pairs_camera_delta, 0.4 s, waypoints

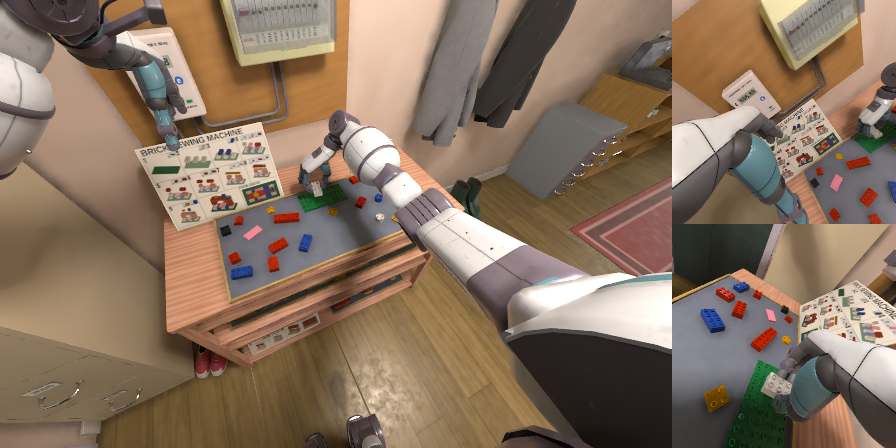R -76 -150 944, 1 62 79, -96 22 -16, 25, tips 22 36 153, 33 82 154, 9 82 154. L -324 -204 479, 0 62 78, 33 74 -59, 119, tips 22 14 152, 30 -130 154, 6 -130 154. Camera 1497, 0 -62 -78

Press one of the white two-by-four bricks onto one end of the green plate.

R: position x=-40 y=+32 z=+4 rotation rx=-0.4 ry=-5.6 rz=-6.6 grip=-15 thumb thumb_x=+4 thumb_y=+34 thumb_z=-13 index index_x=-2 index_y=-17 index_z=-5 middle middle_x=-1 middle_y=-17 middle_z=-7 | L: position x=+0 y=+0 z=+0 rotation rx=+0.0 ry=+0.1 rz=+0.0
